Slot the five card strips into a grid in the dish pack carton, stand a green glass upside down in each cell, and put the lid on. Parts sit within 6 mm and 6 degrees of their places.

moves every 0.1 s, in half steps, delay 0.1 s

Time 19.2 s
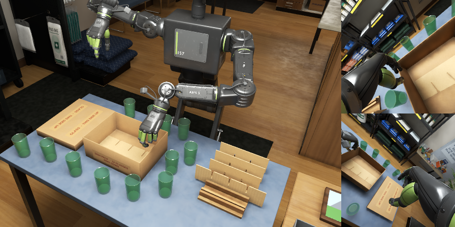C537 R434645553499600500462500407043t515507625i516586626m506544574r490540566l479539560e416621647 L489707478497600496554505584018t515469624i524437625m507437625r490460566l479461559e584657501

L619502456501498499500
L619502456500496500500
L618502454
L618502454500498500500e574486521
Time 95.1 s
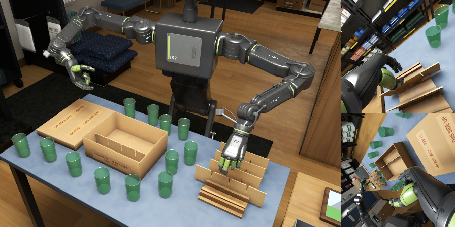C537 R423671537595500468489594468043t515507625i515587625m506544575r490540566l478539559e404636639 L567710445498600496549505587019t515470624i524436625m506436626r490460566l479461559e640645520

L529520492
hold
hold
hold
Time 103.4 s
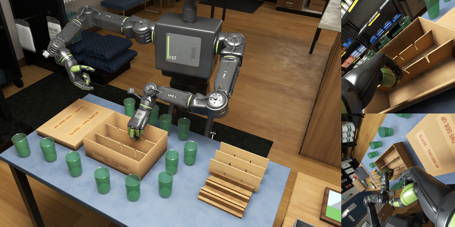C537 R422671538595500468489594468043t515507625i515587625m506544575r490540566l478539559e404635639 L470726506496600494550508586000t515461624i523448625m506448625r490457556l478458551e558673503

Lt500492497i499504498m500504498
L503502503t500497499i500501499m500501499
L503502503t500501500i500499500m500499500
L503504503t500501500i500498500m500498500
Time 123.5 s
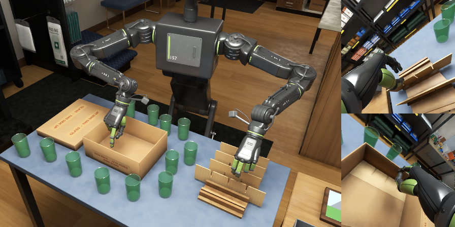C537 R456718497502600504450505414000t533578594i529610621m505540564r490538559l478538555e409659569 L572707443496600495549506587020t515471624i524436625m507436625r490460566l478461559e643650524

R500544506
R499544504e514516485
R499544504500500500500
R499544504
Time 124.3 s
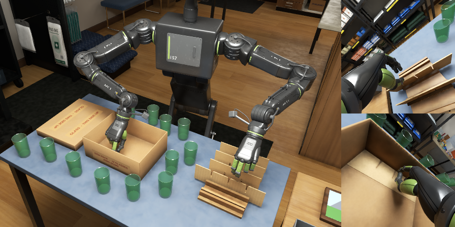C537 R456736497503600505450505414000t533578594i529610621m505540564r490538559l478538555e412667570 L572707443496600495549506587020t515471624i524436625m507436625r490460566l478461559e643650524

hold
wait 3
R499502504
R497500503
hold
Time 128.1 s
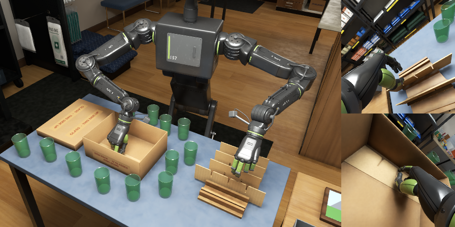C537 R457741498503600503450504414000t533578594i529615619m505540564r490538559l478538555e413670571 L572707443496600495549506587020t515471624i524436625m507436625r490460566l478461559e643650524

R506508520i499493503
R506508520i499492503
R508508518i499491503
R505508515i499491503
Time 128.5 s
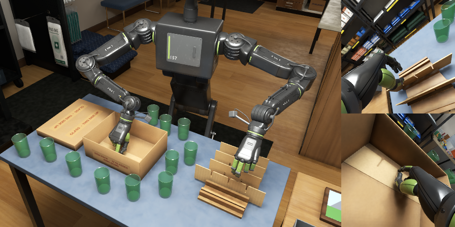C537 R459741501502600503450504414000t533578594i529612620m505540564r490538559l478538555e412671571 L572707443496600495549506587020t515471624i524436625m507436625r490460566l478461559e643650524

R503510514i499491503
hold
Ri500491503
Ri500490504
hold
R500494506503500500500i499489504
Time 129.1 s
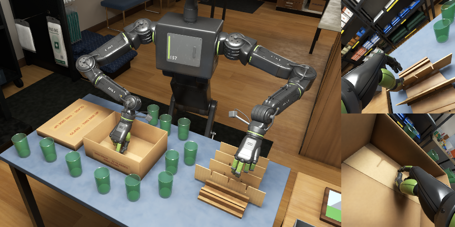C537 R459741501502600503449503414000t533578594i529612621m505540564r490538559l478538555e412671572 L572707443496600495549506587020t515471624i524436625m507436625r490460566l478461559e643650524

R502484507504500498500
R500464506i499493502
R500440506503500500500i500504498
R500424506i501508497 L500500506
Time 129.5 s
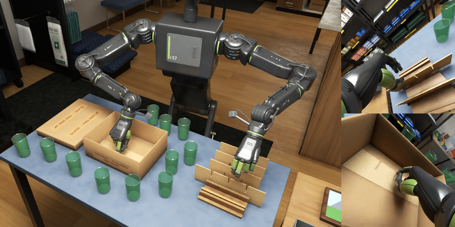C537 R459735502503600504449505414000t533578594i528601624m505540564r490538559l478538555e411668572 L572707443496600495549506587020t515471624i524436625m507436625r490460566l478461559e643650524

R500420503e495460482
R500420503e497458480
R501420501
R500432503i500501500
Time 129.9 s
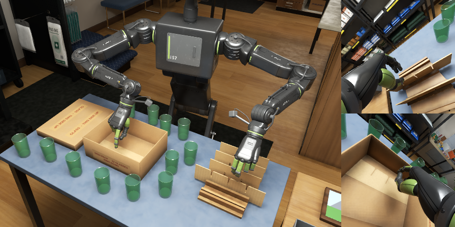C537 R459717502502600504450505414000t533578594i529609621m505540564r490538559l478538555e409659570 L572707443496600495549506587020t515471624i524436625m507436625r490460566l478461559e643650524

R500450503
R500470503
R500488503
hold
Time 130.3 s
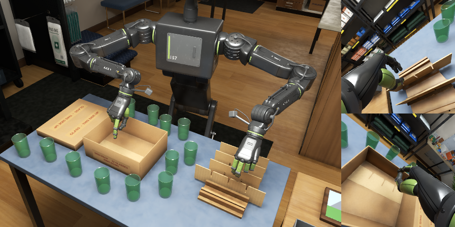C537 R459707502502600505450505414000t533578594i529610621m505540564r490538559l478538555e408656570 L572707443496600495549506587020t515471624i524436625m507436625r490460566l478461559e643650524

hold
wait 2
R502504504
hold
hold
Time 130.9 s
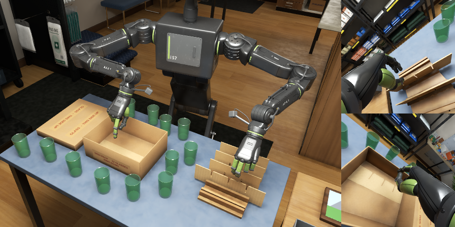C537 R459707502502600505450505414000t533578594i529610621m505540564r490538559l478538555e408656570 L572707443496600495549506587020t515471624i524436625m507436625r490460566l478461559e643650524

hold
Rt500498502m500500501
Rt499486514i498499501m500498513
Rt494456530i496497502m500510541r500500502l500500501
Rt489434529i495496502m500541556r500500503l501500502
Rt485427515i497498502m501565546r500502506
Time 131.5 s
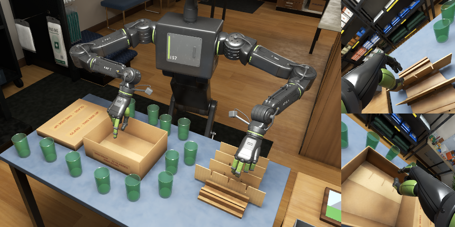C537 R459707502502600505450505414023t528541623i525608623m505549604r490538560l478538556e408656570 L572707443496600495549506587020t515471624i524436625m507436625r490460566l478461559e643650524

Rt488453502i498498501m501555521l501501504
Rt492475497l500501503
Rt496488497m500511499
Rr500501501
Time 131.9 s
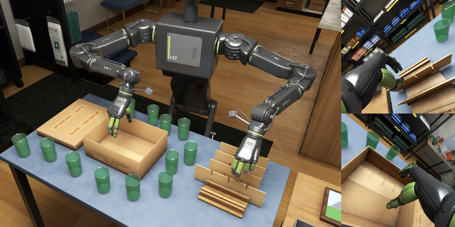C537 R459707502502600505450505414096t516491624i524606624m506604625r490540565l478539559e408656570 L572707443496600495549506587020t515471624i524436625m507436625r490460566l478461559e643650524

hold
R500502503t500504501i500494501m500495500
R501504493499498501500t500504501i500493501m500495500
R502508480494496503500t500507501i500494501m500495500
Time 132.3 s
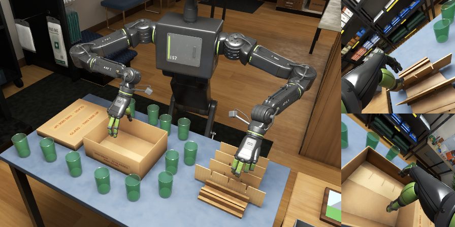C537 R459707501502600504450505413095t515491624i523600625m506602625r490540566l478539559e408656569 L572707443496600495549506587020t515471624i524436625m507436625r490460566l478461559e643650524

R502512474493496504500t500504501m500499500
R504512476493496504500t500507501i500496501m500497500r500500498l501501499
R502508486t500501500i500499500m500499500r499500500l501500500
Rt500505500i500497500m500497500r500500499l500500499
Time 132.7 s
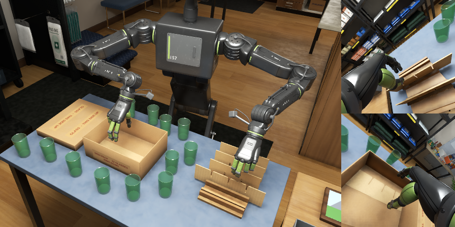C537 R460709495499600500452500412085t515498625i523596626m506599625r490541565l479539559e410658567 L572707443496600495549506587020t515471624i524436625m507436625r490460566l478461559e643650524

R499500504t500498499i500502499m500499500r500500501l500500501
Ri500502500
hold
Rt500498500
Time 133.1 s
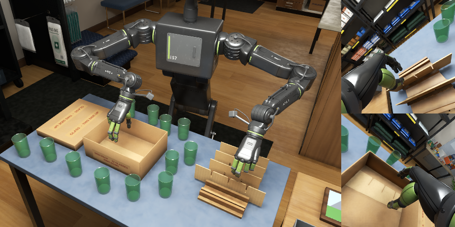C537 R460709495499600500452500412087t515496624i523598625m506598625r490541566l479539560e410658567 L572707443496600495549506587020t515471624i524436625m507436625r490460566l478461559e643650524

R500506503
R499514501497500500500
R499526501496498502500e508510491
R499540501e510514490
R499548501497500500500
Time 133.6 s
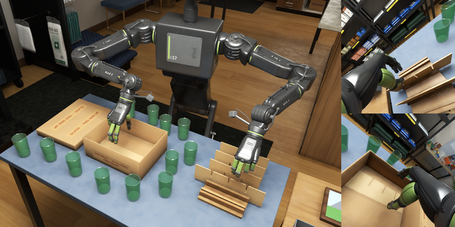C537 R460713495498600498453498412088t515495624i523598626m506598625r490541566l479539560e410659567 L572707443496600495549506587020t515471624i524436625m507436625r490460566l478461559e643650524

R499552504
R499552504
R499554504
R500552506
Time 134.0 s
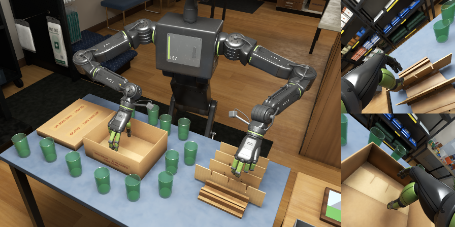C537 R459724494499600498453497412088t515495624i523598626m506598625r490541566l479539560e412665568 L572707443496600495549506587020t515471624i524436625m507436625r490460566l478461559e643650524

R500552506
R500550503e518520487
R500546503e518516484
R499538504
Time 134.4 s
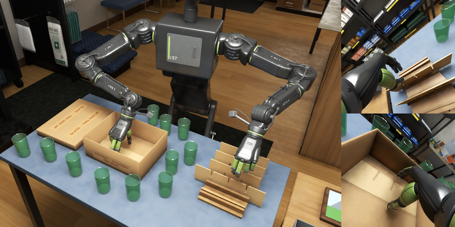C537 R460734494499600498453497412088t515495624i523598626m506598625r490541566l479539560e413669568 L572707443496600495549506587020t515471624i524436625m507436625r490460566l478461559e643650524

R500526506
R499514504
R499508504
hold
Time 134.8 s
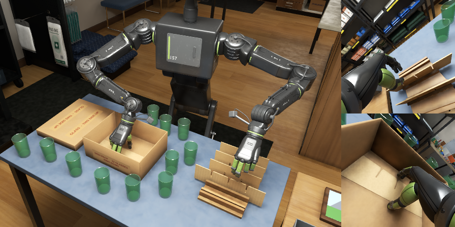C537 R459740494499600497453497412088t515495624i523598626m506598625r490541566l479539560e414671568 L572707443496600495549506587020t515471624i524436625m507436625r490460566l478461559e643650524

R502504504
hold
R500502503
hold
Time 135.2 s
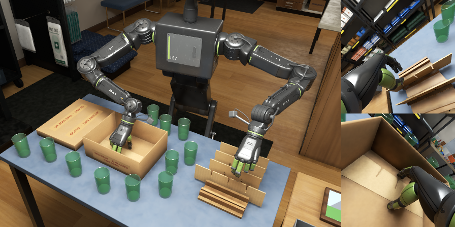C537 R460740494499600497453497412088t515495624i523598626m506598625r490541566l479539560e414672568 L572707443496600495549506587020t515471624i524436625m507436625r490460566l478461559e643650524

hold
R499504504
R499506504
R499508504
Rt500501500
R500508506
hold
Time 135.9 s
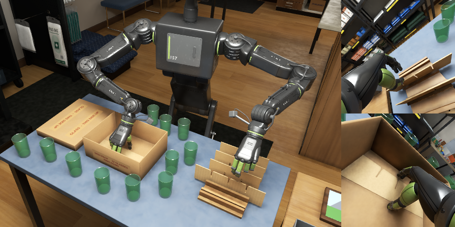C537 R459741494499600498452498412089t515494624i523598626m506598625r490541566l479539560e414672568 L572707443496600495549506587020t515471624i524436625m507436625r490460566l478461559e643650524

hold
Rt500502501m501500500
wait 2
Rt500502500
hold
Rt500503500
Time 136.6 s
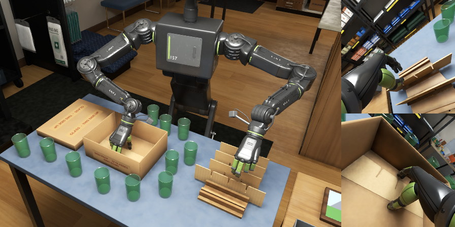C537 R460741494499600498452498412089t515494624i523598626m507599625r490541566l479539560e414672568 L572707443496600495549506587020t515471624i524436625m507436625r490460566l478461559e643650524

hold
Rt500512500i500490500m500489500
Rt500514500i500489500m500488500
Ri500490499m500488500
Rt501515501i500490500m500488500
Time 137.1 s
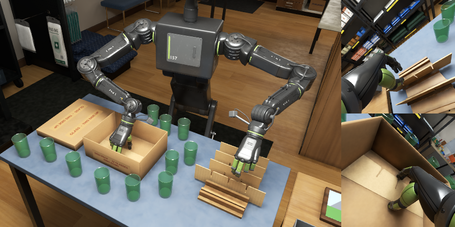C537 R460740494500600498453498412078t514498624i523590626m507591625r490541566l479539560e414672568 L572707443496600495549507587020t515471624i524436625m507436625r490460566l478461559e643650524

Rt501504501i501500500m500499500
Rt501508501i500500501m500499500r500500499l500500499
R497508506t501511500i500498500m500497500r500500497l500500497
Rl501500497
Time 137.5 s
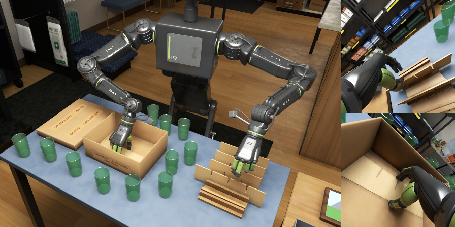C537 R460740494499600497453497412069t514502624i524586626m507586625r490541566l479539560e414672568 L572707443496600495549506587020t515471624i524436625m507436625r490460566l478461559e643650524

Rr500500497
R500508506r500500497l501501498
hold
Rr500500497l500500498
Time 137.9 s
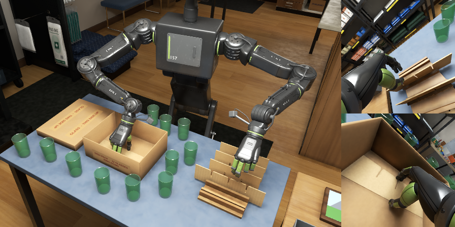C537 R460740494499600497453497412066t515505624i524585625m507587625r490540562l479539556e414672568 L572707443496600495549506587020t515471624i524436625m507436625r490460566l478461559e643650524

Rr500501498l500500498
hold
R499506504
Rr499501499l500501499
hold
hold
R499508507
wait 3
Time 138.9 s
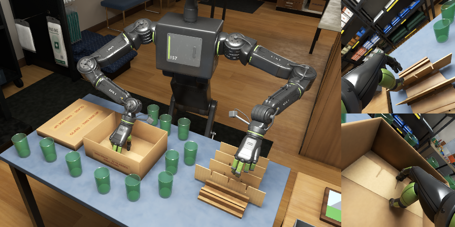C537 R460740494499600497453497412064t515507624i524584625m507587626r490542558l478541553e414672568 L572707443496600495549506587020t515471624i524436625m507436625r490460566l478461559e643650524

R499502504
hold
R500502506
R500498506
R500494506
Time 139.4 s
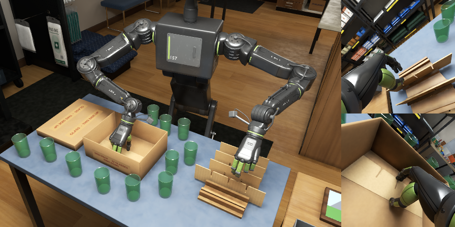C537 R460740494499600498453498412062t515509624i524584625m507586626r490542558l478541553e414671569 L572707443496600495549506587020t515471624i524436625m507436625r490460566l478461559e643650524

R499492504
R500492503
R500492503
R500494503
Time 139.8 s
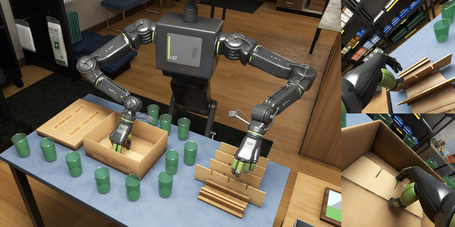C537 R460738494499600497453497412062t515509624i524584625m507586626r490542558l478541553e414671569 L572707443496600495549506587020t515471624i524436625m507436625r490460566l478461559e643650524

R499496504
R499498504
hold
hold
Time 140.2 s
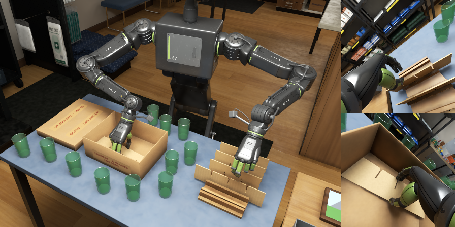C537 R460737494499600497453497412061t515509624i524583625m507586626r490542558l478541553e414670569 L572707443496600495549506587020t515471624i524436625m507436625r490460566l478461559e643650524

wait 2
R499500504500498500500
R499498504
R500498503500498500500
R500498503
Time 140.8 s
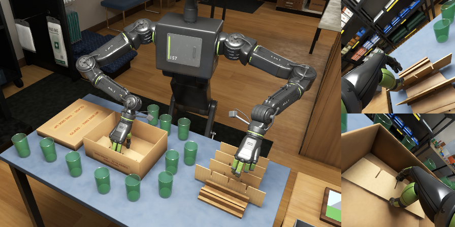C537 R460736494499600497454497411061t515509624i524583625m507586626r490542558l478541553e413670569 L572707443496600495549506587020t515471624i524436625m507436625r490460566l478461559e643650524

R499494504
R499488504500498500500
R500482503
R502478504
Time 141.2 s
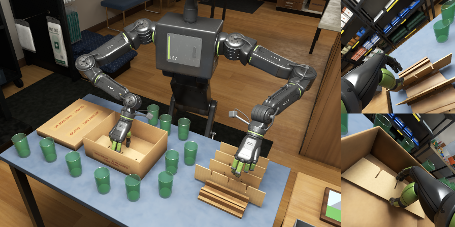C537 R459733494499600497455497411061t515509624i524583625m507586626r490542558l478541553e413669569 L572707443496600495549506587020t515471624i524436625m507436625r490460566l478461559e643650524

R502476504
R500474503
R500474503
R500476506e505484483
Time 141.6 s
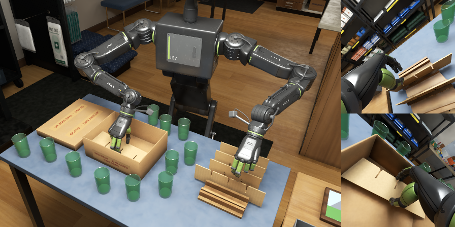C537 R460727494499600497455497411061t515509624i524583625m507586626r490542558l478541553e412666569 L572707443496600495549506587020t515471624i524436625m507436625r490460566l478461559e643650524

R499476504
R500474503
R500476503
R500474503
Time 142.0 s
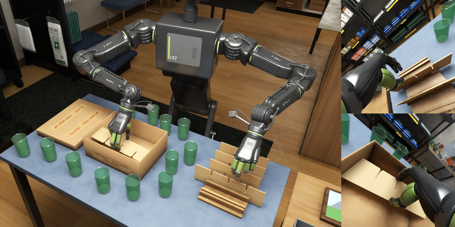C537 R460722494499600497455497411061t515509624i524583625m507586626r490542558l478541553e411663568 L572707443496600495549506587020t515471624i524436625m507436625r490460566l478461559e643650524

R499474504
R499476504
R500476503
R502474504
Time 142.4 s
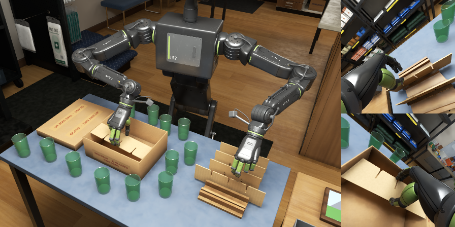C537 R459717494499600497455497411061t515509624i524583625m507586626r490542558l478541553e410661568 L572707443496600495549506587020t515471624i524436625m507436625r490460566l478461559e643650524

R502474504
R500476503
R500476503
R499474504
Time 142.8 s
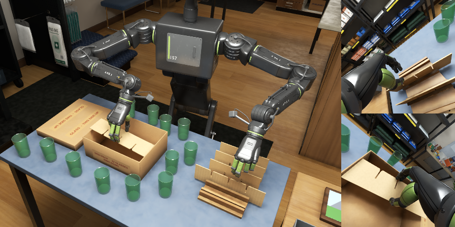C537 R460710494499600497455497411061t515509624i524583625m507586626r490542558l478541553e410658568 L572707443496600495549506587020t515471624i524436625m507436625r490460566l478461559e643650524

R499474504
R500476503e508486483
R500480503e507486484
R502486504
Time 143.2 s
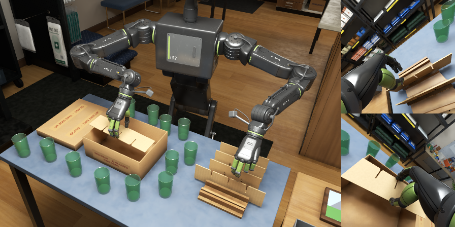C537 R459704494499600497455497411061t515509624i524583625m507586626r490542558l478541553e409655567 L572707443496600495549506587020t515471624i524436625m507436625r490460566l478461559e643650524

hold
hold
hold
R499490504 L493494507
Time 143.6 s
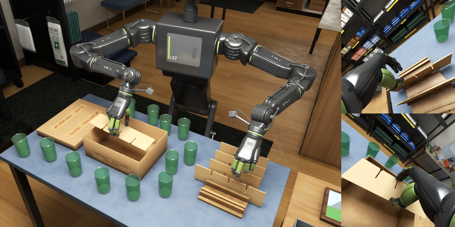C537 R460704494499600497455497411061t515509624i524583625m507586626r490542558l478541553e409654567 L572707443496600495549506587020t515471624i524436625m507436625r490460566l478461559e643650524

R499478504 L486484512501498501500
R500464503 L481474517502498504500
R500454503 L475468520502498504500
R502448504 L472466523502498504500
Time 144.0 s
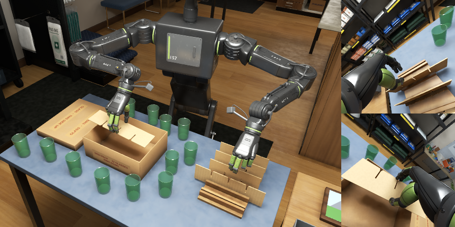C537 R459696494499600497455497411061t515509624i524583625m507586626r490542558l478541553e409651567 L568702446494600496548506587020t515471624i524436625m507436625r490460566l478461559e643649524

R502446504 L470466523503498506500
R502450504 L472466521503498506500
R502450504e505472486 L472466521503500506500
R503452503499500501500e505478486 L472466523503500506500
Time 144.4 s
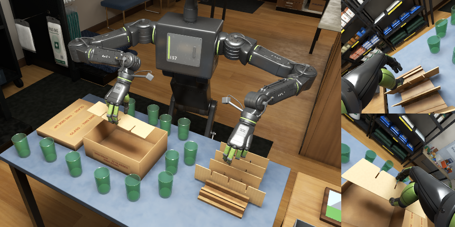C537 R460684494498600497455497411061t515509624i524583625m507586626r490542558l478541553e409645566 L562694450490599498547506588020t515471624i524436625m507436625r490460566l478461559e642649522

R506458506494500503500e509486484 L472466523502498504500
R516472504486496509500 L471466522502498504500
R524484504481494515500 L472466521504498504500
R527490504478494518500 L472466521504498504500
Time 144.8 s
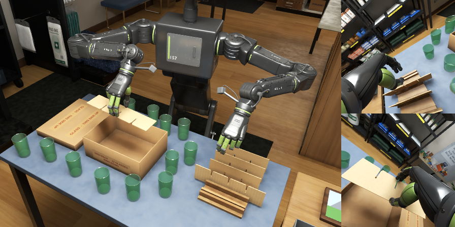C537 R462678494494599490457488411061t515509624i524583625m507586626r490542558l478541553e409642564 L556688454487599500546506589020t515471624i524436625m507436625r490460566l478461559e641648521

R527492504476492516500 L474466522503498506500
R528494505476492516500 L472466523503498506500
R527494506475492518500 L472464523502498504500
R528494505475492518500 L471466522502498504500
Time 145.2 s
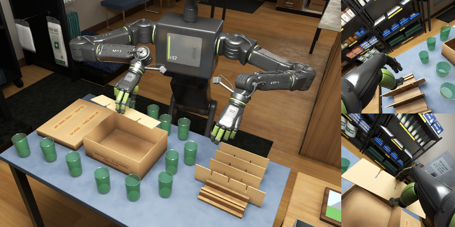C537 R468675494481593469466464413061t515509624i524583625m507586626r490542558l478541553e413643559 L550679459483599502544506590020t515471624i524436625m507436625r490460566l478461559e639646518

R528494505476492516500 L471466522503498506500
R528494505476494516500e519506477 L471466522503500506500
R528494505475494518500e519504477 L472466521502500504500
R528494505475492518500e519504480 L472466523503498506500
